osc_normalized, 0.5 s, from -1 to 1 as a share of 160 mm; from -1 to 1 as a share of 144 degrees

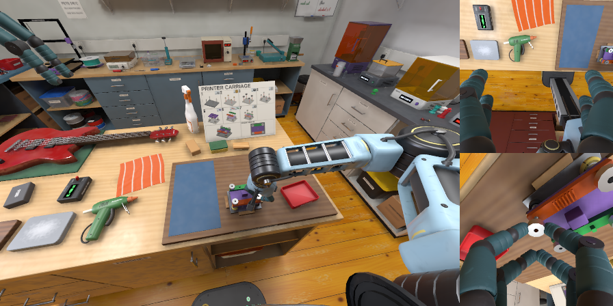R 397 -171 962, 23 -18 -96, 62 79 0, 14, tips 19 -15 130, 19 15 131, -19 6 127, -19 -6 127. L 476 303 1351, 0 0 -100, 0 -100 0, 112, tips 19 66 131, 19 -66 131, -19 -66 131, -19 66 131. Base. Head -10 45. Camera 133 -14 1446, 69 -12 -71, -17 -98 0

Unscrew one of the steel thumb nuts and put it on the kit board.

[0.084, 0.310, 0.108, 0.000, 0.000, -0.265, 0.99, 0.000, 0.000, 0.000, 0.000, 0.000, 0.000, 0.000, 0.000, 0.000, 0.000, 0.000, 0.000, 0.000, -0.002, 0.000, 0.000, 0.000, 0.000, -1.00, 0.000, 0.000, 0.000, 0.000, 0.000, 0.000, 0.000, 0.000, 0.000, 0.000, 0.000, 0.000, 0.000, 0.000, 0.000, 0.000, 0.000]
